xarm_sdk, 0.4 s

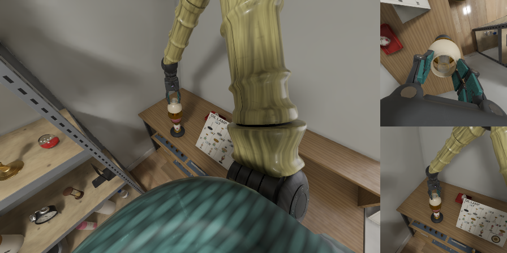R 711 -388 349, 0 0 -100, 48 87 1, 54. Base. Head -39 50. Camera 111 -49 877, 51 -40 -76, -62 -78 0
arm.set_servo_cartesian([710.7, -388.4, 349.3, 179.7, 0.0, 151.0])
arm.set_gripper_position(407)
base.move(0.0, 0.0, 0.0)
head.move(-38.6, 49.8)

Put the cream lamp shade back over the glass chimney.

arm.set_servo_cartesian([711.4, -388.5, 306.3, 179.6, 0.2, 151.0])
arm.set_gripper_position(350)
head.move(-38.5, 49.7)
